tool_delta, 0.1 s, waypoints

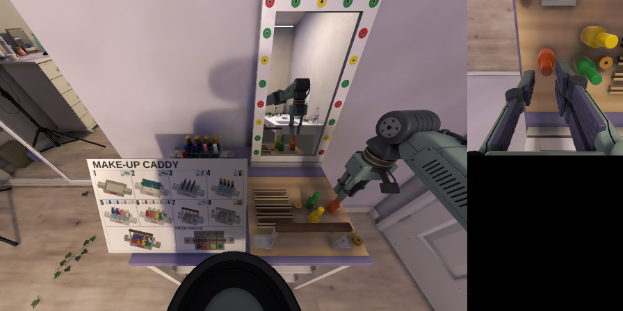R 360 429 277, 0 100 0, -100 0 0, 26. Base. Camera 554, 0 70 72, 100 0 0

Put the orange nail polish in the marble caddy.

R500500520 B500500500
